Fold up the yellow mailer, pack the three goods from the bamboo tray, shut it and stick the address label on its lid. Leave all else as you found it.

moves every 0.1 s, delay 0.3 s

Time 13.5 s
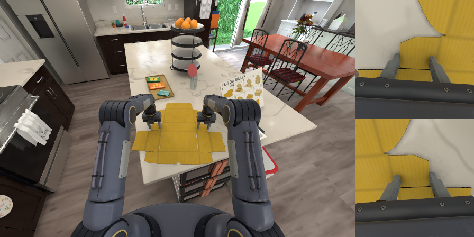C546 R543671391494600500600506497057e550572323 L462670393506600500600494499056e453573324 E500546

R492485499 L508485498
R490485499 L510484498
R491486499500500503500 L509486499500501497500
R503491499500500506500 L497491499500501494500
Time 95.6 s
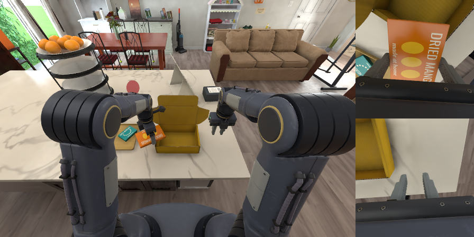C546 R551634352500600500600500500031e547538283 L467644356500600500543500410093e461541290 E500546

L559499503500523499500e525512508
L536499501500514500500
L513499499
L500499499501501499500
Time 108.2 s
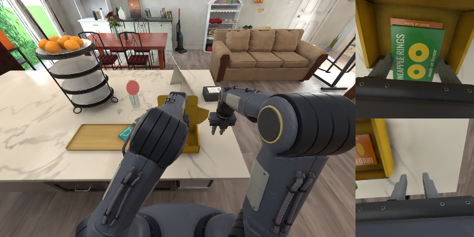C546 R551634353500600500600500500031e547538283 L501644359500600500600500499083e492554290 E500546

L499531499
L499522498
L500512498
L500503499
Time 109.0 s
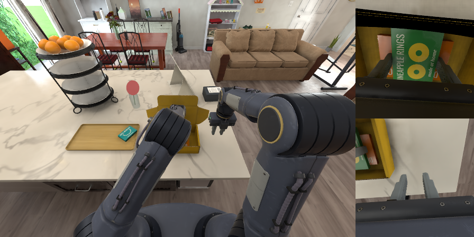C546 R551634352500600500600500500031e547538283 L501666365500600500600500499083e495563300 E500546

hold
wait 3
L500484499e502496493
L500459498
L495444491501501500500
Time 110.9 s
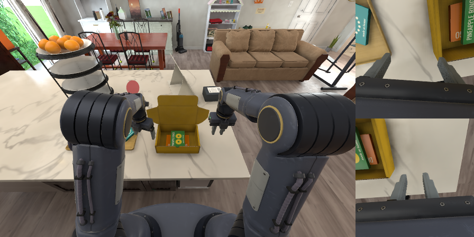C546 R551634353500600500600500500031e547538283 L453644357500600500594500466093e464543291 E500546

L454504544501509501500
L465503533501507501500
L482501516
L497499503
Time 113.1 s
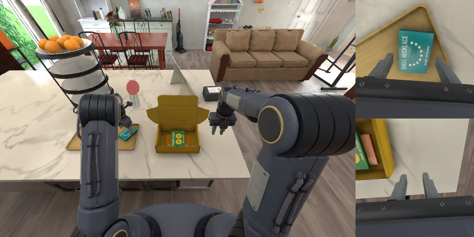C546 R551634352500600500600500500031e548538283 L421662379500600500584500445083e447563317 E500546

L501502499
hold
hold
hold
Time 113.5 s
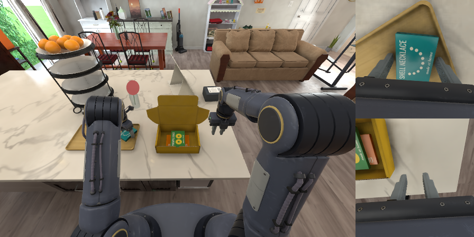C546 R551634352500600500600500500031e548538283 L421669379500600500584500446083e448566320 E500546

L500499499500500500479
hold
hold
hold
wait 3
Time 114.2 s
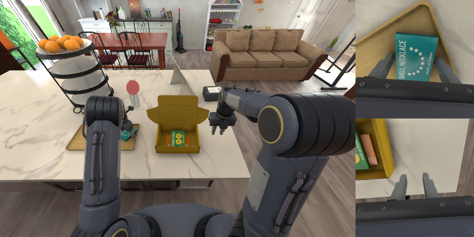C546 R551634352500600500600500500031e548538283 L421669379500600500584500446081e447566320 E500546

hold
L500495499500500500492
L500473499
L502449498
L511441490501498500500
L521451479500495500500e515470471
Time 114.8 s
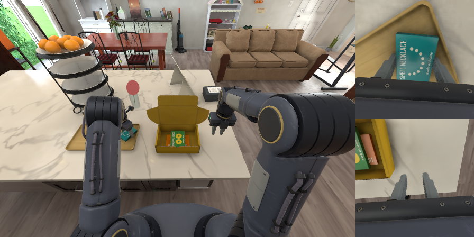C546 R551634352500600500600500500031e548538283 L421668379500600500584500446068e448564318 E500546

L533470468499493500500
L544485460499491500500
L549495459500491500500
L552497462500490500500
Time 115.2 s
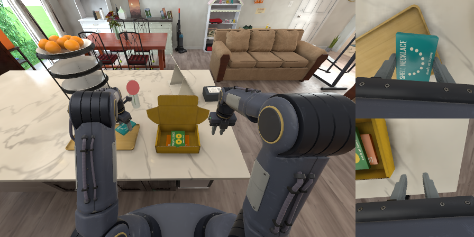C546 R551634352500600500600500500031e548538283 L425648375500600501586501448068e450554309 E500546

L555499475499489500500e530492479
L560499488499488499500e535500488
L562500497499487500500e537506493
L563499501500487500500e537509496
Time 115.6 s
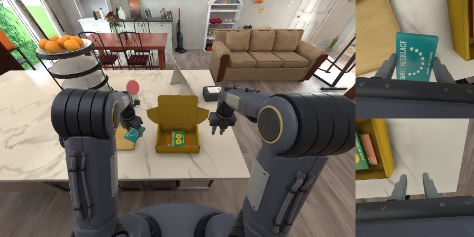C546 R551634352500600500600500500031e547538283 L448644358500600501593501463068e463543292 E500546

L564499504500487499500e537512497
L565499504500487499500
L563500504500488500500
L559499504501489500500
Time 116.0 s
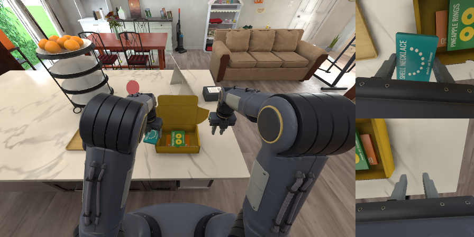C546 R551634352500600500600500500031e547538283 L470643357499600500598501478068e475545289 E500546

L536500502501493499500
L513500499500497499500
hold
hold
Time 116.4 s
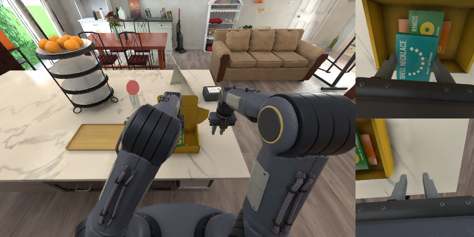C546 R551634352500600500600500500031e547538283 L497643359499600500600501496068e489551288 E500546

hold
hold
hold
L498499499
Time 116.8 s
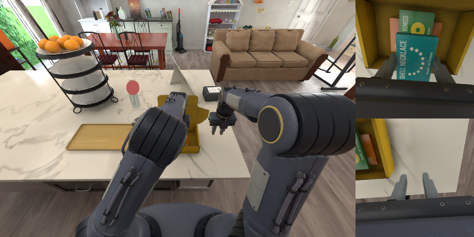C546 R551634352500600500600500500031e547538283 L501644359500600500600500499068e491552288 E500546

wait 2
L499499499
hold
L499507506
L499521517
L500532520e509522525
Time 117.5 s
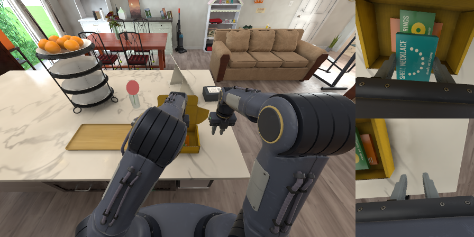C546 R551634352500600500600500500031e547538283 L500643359500600500600500499068e491552288 E500546

L500533511e509519518
L500528501
L499522498
L499515498
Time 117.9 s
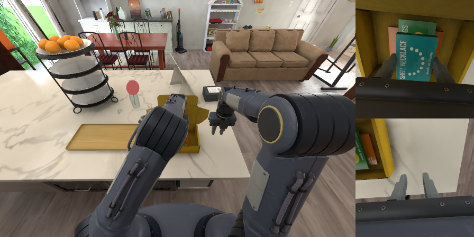C546 R551634353500600500600500500031e547538283 L500652364500600499600500499068e493558295 E500546

L499507499
hold
hold
R499499499500500500504 L499500499500500500510
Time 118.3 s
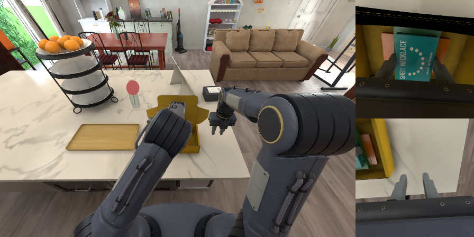C546 R551634352500600500600500500031e547538283 L500662365500600500600500499068e495562298 E500546

hold
hold
hold
hold
hold
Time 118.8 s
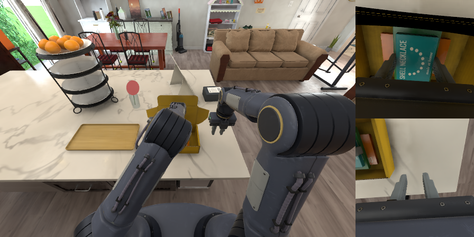C546 R551634352500600500600500500031e547538283 L500662365500600500600500499075e495562299 E500546

R499496501500494500500 L500485498
R497490505500484500500 L500462497
R495485508500476500500 L495448492501503500500
R494484509500473499500 L487449484500510500500e483472476
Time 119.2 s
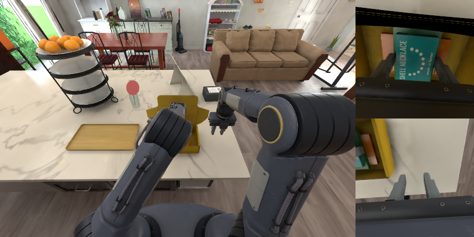C546 R551634352500600500600500501035e547538283 L500662365500600499600500499078e494561298 E500546

R494484510500474500500 L476457485500518500500e477475481
R494485510500474500500 L466466495500526500500e470480493
R495485510500474500500 L460471504500532500500e465484501
R494485510501474500500 L459473507499533500500e466488504
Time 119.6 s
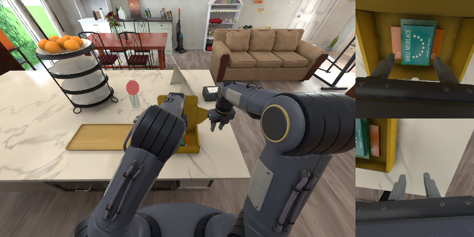C546 R549629356500600500595500530035e549538284 L498644362500600500600500493078e489552291 E500546

R495484509501473500500 L458472507500533501500
R495484509500474500500 L459472506500532501500
R495485511500474500500 L460473506500532500500
R494487514500474500500 L460473507500533500500
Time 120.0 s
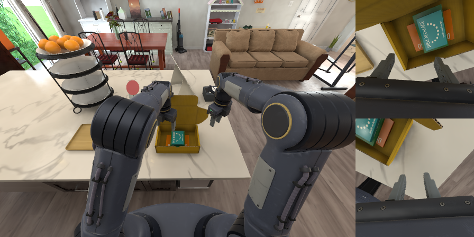C546 R547622361500600500573500568035e552539286 L481629363501600500584500446078e472543289 E500546

R493489519500474500500 L465476512499533500500
R493491526499474500500 L474480522499533500500
R493495534498474500500e489522536 L487487535499532500500
R493499540498475500500e487529542 L500495545498531500500
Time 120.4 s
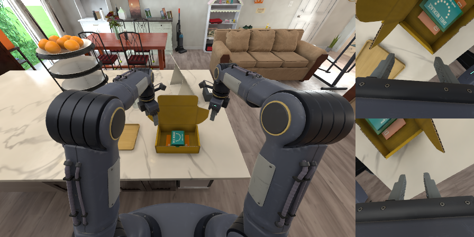C546 R545616367500600500542501591035e552542291 L464618366500600500550500413078e459541290 E500546

R494500534499480500500 L506500541498525500500
R497500517500490501500 L505501521499513500500
L502499503
L501498497
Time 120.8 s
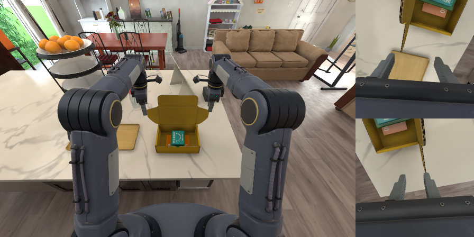C546 R542614382500600497506503600035e548552307 L460614382500600497505497400078e458553307 E500546

hold
hold
hold
L501500499
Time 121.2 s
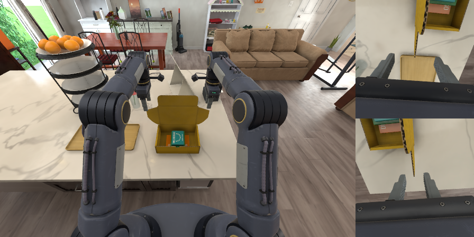C546 R542614384499600497501503600035e548553308 L460614385500600497499497400078e458554308 E500546

hold
hold
hold
R500514499500500500490 L500514498500500500460
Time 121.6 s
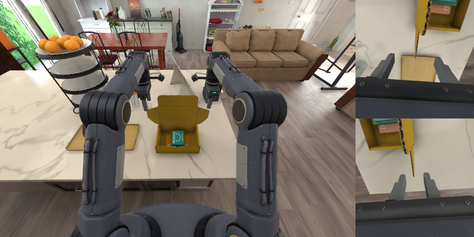C546 R542614384499600497501503600035e548553308 L461614385500600497499497400078e458554308 E500546

R500527499 L500527498500499500460
R500529499 L500529497500499500460e505504502
R500521499 L500522497
R500512498 L500512497
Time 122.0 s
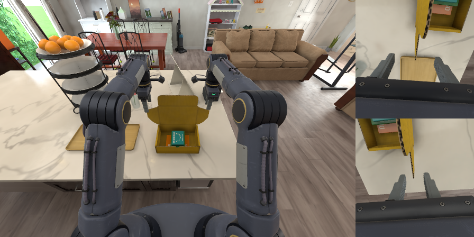C546 R542620385500600497501503600035e548554308 L461620385500600496499496400078e458554309 E500546

L499503499500500500460
R500500498500499500500 L499499499500500500471
hold
hold
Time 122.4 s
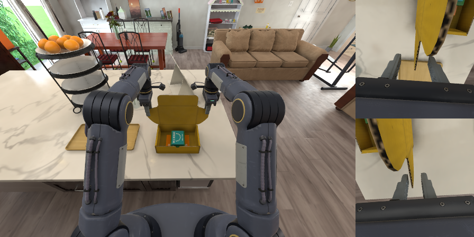C546 R541626384499600497501503600025e548554309 L461626385500600497500497400039e459555309 E500546

hold
hold
hold
hold
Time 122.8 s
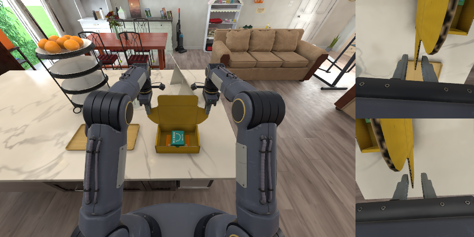C546 R542626384500600497500503600025e548554309 L461626385500600497500497400024e459555309 E500546

hold
R500498498 L500499497
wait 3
R500500499500500500476 L500499499500500500476
hold
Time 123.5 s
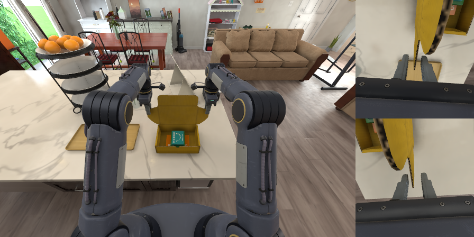C546 R542626384500600497500503600025e548554308 L461626384500600497500497400024e459554308 E500546

R500499499
hold
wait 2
R500499498501502500500 L500499498501498500500
R499499493501512499500 L501499493501489500500
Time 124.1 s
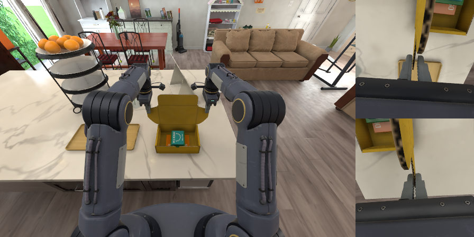C546 R542626384500600496500504600002e548554309 L461626384500600497500497400002e459554308 E500546

R499499488501522499500 L502499488501478500500
R497499486501527499500 L503499486501473501500
R496499486501528499500 L504499486501472500500
R495499487500528499500 L506499487500472500500
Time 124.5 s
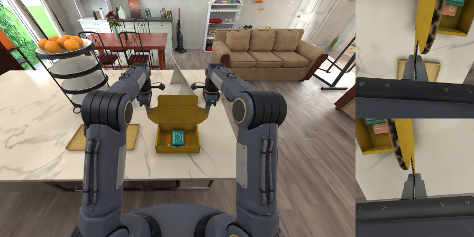C546 R541626383500600497511503599002e548552306 L461626383500600497511497401002e460552306 E500546

R494500487500528500500 L507499487500472500500e512495490
R493500487500528500500e488494491 L508499487501472500500
R492500488501527500500 L509499488501473500500
R491500489500527500500 L509499490500473500500
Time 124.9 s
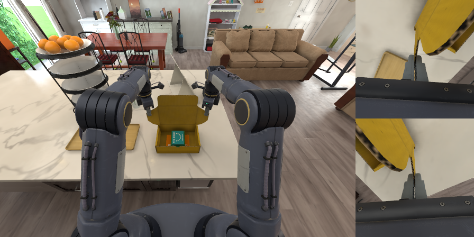C546 R540626378500600499545501589002e546549302 L462626378500600499545499411002e462549302 E500546

R490500490500528500500 L510499490500472500500
R489500491500528500500 L511500491501472500500
R489500492501527500500 L512500492501473500500
R488500494501528500500 L512500494501473500500e517502495
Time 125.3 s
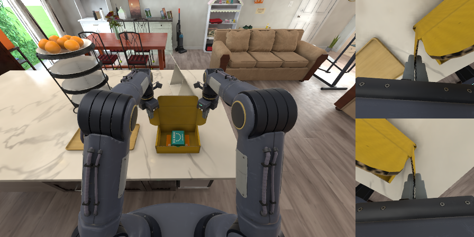C546 R537626373500600500577500564002e542546298 L465626374500600500577500436002e467547297 E500546

R488500495500527501500 L512500495500473499500e517503496
R488500496500527501500 L513500496500473499500
R488501496502526501500 L512500495502474499500
R493504491508516501500 L508504491508484499500
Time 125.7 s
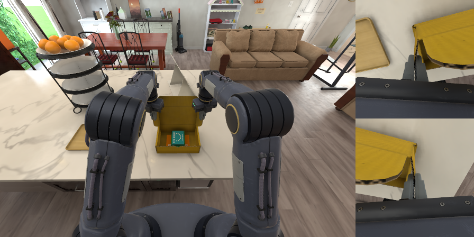C546 R532626371500600502596499527002e537544294 L470626371500600502596501472002e472546294 E500546

R497507487514506501500 L503507486514494499500
R500510484516501500500e502485467 L500510484516500500500
R500511485517500500500e502488469 L500511485517501500500
R500512486517500500500e503489471 L500512486517500500500
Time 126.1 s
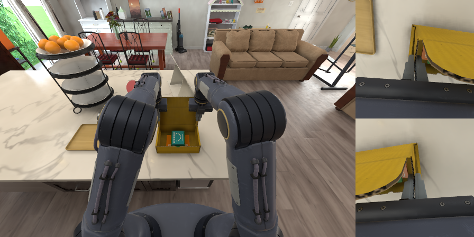C546 R528627369500600507600500493002e533543290 L474627369500600507600500507002e478546289 E500546

R500512487516500500500e502492476 L500512487516500500500
R500513487516500500500e498495479 L500513487516500500500
R500513488516500500500e494497483 L500513487516500500500
R500514488516500500500e489499488 L500514488516500500500
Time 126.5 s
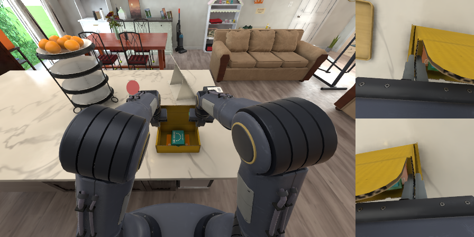C546 R528631363500595533600502493002e534537276 L474631363500595533600498507002e477539275 E500546

R500515490516500500500e483502493 L500515490516500500500
R500516492516500500500 L500516492516500500500
R500516493517500500500 L499517492517500500500
R499516493516500500500 L499516492516500500500
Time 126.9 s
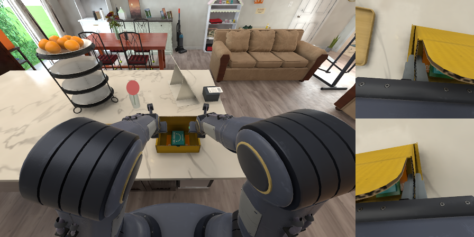C546 R528637359500583555600504494002e532535268 L474637359500583555600496506002e476537267 E500546

R500514494515500500500 L499515493515500500500
R500508496509500500500 L500509496509500499500
R500503498
hold
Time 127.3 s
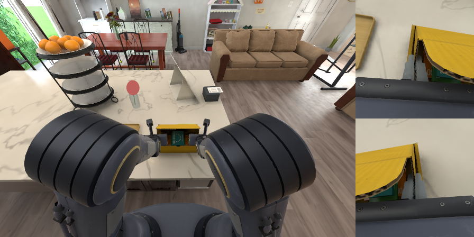C546 R528645355500564577600505496002e518541272 L474645356500564577600495505002e475539275 E500546

R500499499
R500499499500501500540 L500500499500500500538
R500499499500501500540
R500499499500500501540
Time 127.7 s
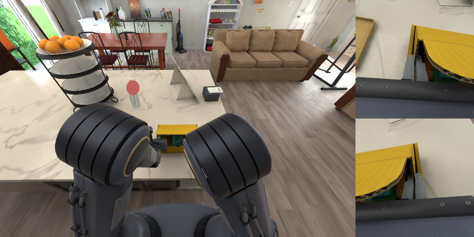C546 R528647355500560580600505496002e516542273 L474646355500560580600494504002e476540276 E500546

R500499499500500501537 L501499499
hold
hold
R500497496 L500497497
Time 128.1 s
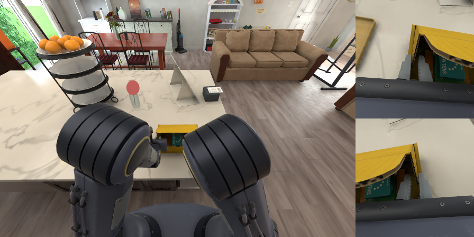C546 R528647355500560580600506496029e517542273 L474647355500560580600495504027e476540277 E500546

R501483480497500499500 L500487484499500500500
R504470464493499499500 L498476471497500500500
R508470464485498499500 L495475468490501501500
R512478476477498498500 L494480476483502502500
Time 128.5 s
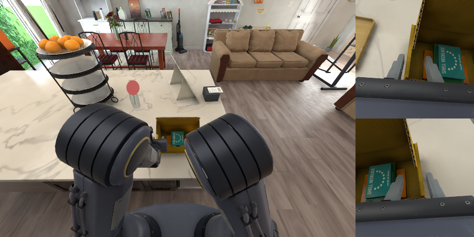C546 R528646353500561579600506495045e518540267 L474646354500560580600495504040e475538272 E500546

R514481487471499501500 L495482485478503501500
R516481490468500504500 L494482489476503502500e528509470
R517481493471504511500 L492482493476506504500e524508492
R515481498476509518500 L490483495477510505500e508502510
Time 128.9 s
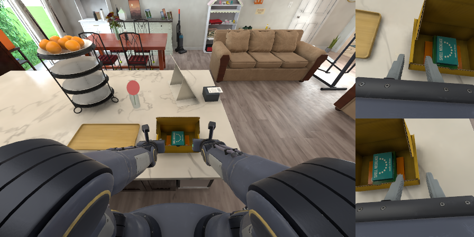C546 R531635343499575566600503497045e532534251 L473637344500570571600496503040e470534255 E500546

R511484502481513523500 L488485499480515506500e493497520
R508485504484516525500 L488485503484520506500e485495523
R507486505486518526500 L489487505488523506500
R506486506488518526500 L490488506492523505500
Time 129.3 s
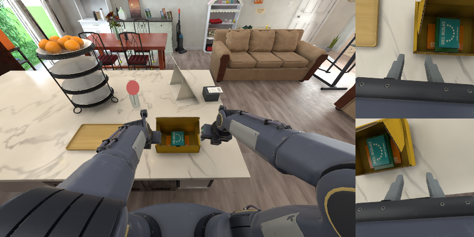C546 R537627339484595528597521485045e553532256 L469629340502592540600501491040e475536250 E500546

R506486507488517526500e506503520 L491489508493524505500
R505485508488517526500e501504523 L491490508493525505500
R503485509488516527500e500505527 L491490509494526504500
R501485510488515528500e500507529 L491489508494526504500
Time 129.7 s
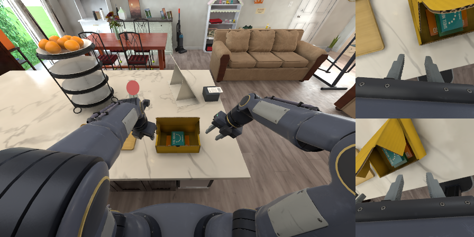C546 R540621342454587517575548455045e559533264 L465624342505597523591505459040e467534259 E500546

R497485511487513529500 L491489508494525504500
R493485514488511529500 L491490508494525505500
R490486515488509530500 L491490508494525505500
R488485516488508531500 L491489508493525505500
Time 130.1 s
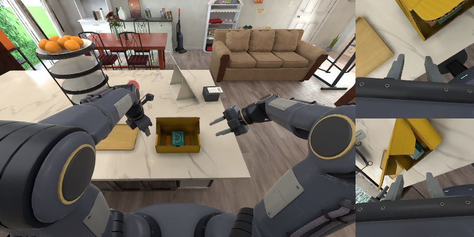C546 R542615346430569517544561434045e559535272 L462620346505599513572505430040e462534265 E500546

R490489512492505523500 L493492506495518503500e502504515
R495494505 L496496502498509501500e503502507
hold
R499499498500500500500
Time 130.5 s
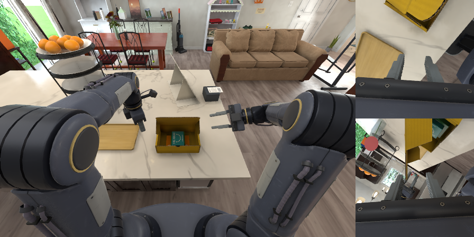C546 R538609352409537518507558419045e560540287 L458616350501600502541501409040e460535273 E500546

hold
hold
hold
R479505506499500500500 L499499498500500500540
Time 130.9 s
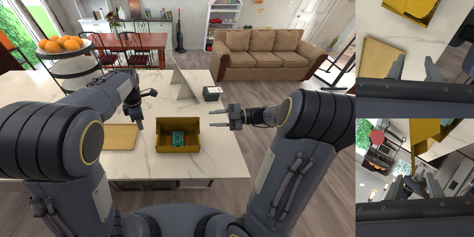C546 R537608354406528519500556417045e561542290 L457615350500600500534500406040e461535275 E500546

R460509512498499500500e480504512 L499499498500500500540
R455511512e478505512 L499500499500500500540
R465509507e484503507 L499500500500500500540
R480505502 L500499499500500500540
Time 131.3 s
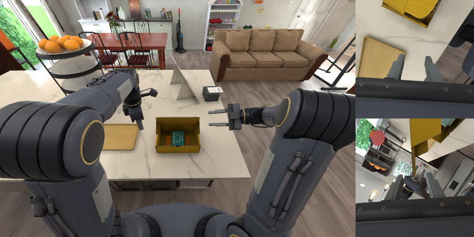C546 R534609355406528519500556417045e560542291 L457615350500600500534500406040e460535275 E500546

L500499498500500500533
R500500499
hold
L500499499
